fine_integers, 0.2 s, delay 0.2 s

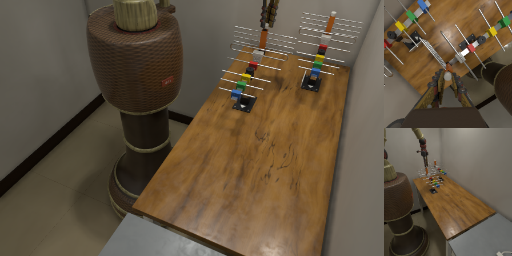R 327 451 301, 1 -1 -100, -25 -97 0, 19. Base. Camera 1010 -637 851, -53 51 -68, 69 72 0
32664,45065,30095,31120,-3937,134,1941,0,0,0

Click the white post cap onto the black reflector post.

32664,44980,29019,31129,-3924,127,1024,-4,10,1
